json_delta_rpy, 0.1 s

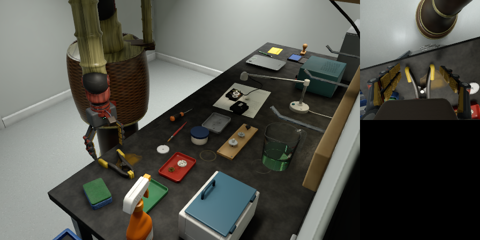R 441 4 908, 0 0 -100, -53 85 0, 106. Camera 1270 143 1589, -81 13 -57, 15 99 1

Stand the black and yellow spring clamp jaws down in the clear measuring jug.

{"arm": {"position": {"x": 0.1, "y": 0.3, "z": -7.0}}}
